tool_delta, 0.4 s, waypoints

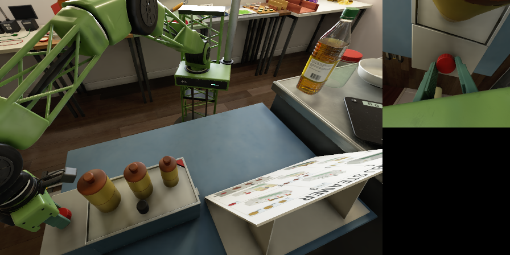R -323 460 137, 0 100 0, 76 0 -65, 38. Base. Camera 1508, -1 72 69, 100 1 0

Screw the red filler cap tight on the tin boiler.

R501501500500500535494 B500500500
